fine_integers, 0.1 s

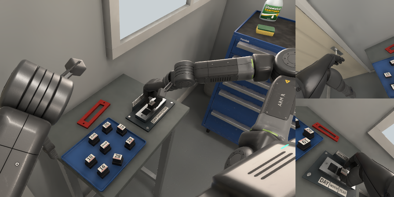R 401 -490 45, 1 -2 -100, 97 -25 2, 7, tips 15 31 124, 16 62 125, 7 45 64, -10 42 57, -22 41 52. L 518 -48 268, 0 0 -100, -100 0 0, 96, tips 15 12 123, 21 -106 124, 4 -106 125, -13 -107 122, -28 -104 102. Camera 211 113 662, 24 -69 -68, -92 -38 6
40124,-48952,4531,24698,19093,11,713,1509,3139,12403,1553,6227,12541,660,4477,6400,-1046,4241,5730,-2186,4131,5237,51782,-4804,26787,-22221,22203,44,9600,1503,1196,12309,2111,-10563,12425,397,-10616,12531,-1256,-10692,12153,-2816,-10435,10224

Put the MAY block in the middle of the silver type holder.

40107,-48932,4532,24699,19093,14,499,1513,3188,12404,1557,6181,12543,657,4485,6402,-1064,4268,5707,-2123,4047,5211,51788,-4789,26787,-22213,22198,53,9600,1503,1196,12309,2111,-10563,12425,398,-10616,12531,-1256,-10692,12153,-2816,-10435,10224
